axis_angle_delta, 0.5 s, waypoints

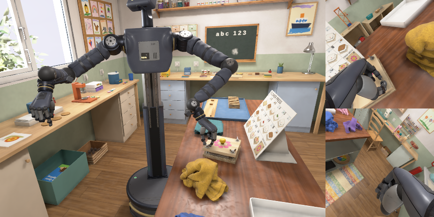R 577 -445 295, 0 -1 -100, 100 0 0, 0, tips 21 44 80, 17 48 125, 6 43 74, -10 40 66, -22 39 60. L 467 280 75, 11 -8 -99, -60 -80 0, 8, tips 15 -31 124, 15 -63 126, 6 -44 74, -10 -40 66, -21 -39 59. Base. Camera 1413 5 629, -94 4 -34, 6 100 -5

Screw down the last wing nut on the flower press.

right position: 0.0 0.0 0.0; thumb: 0.0 0.0 0.0; index: 0.0 0.0 0.0; middle: 0.0 0.0 0.0; ring: 0.0 -0.1 0.1; little: 0.0 0.0 0.0
left position: 0.1 -0.3 0.0; rotation: 0.17 0.06 -0.98 65.7; gripper: 0.6; thumb: -0.1 0.0 0.0; index: 0.0 0.1 0.0; middle: 0.0 0.0 0.0; ring: 0.0 0.0 -0.1; little: 0.0 0.0 0.0
base: 0.0 0.0 0.0
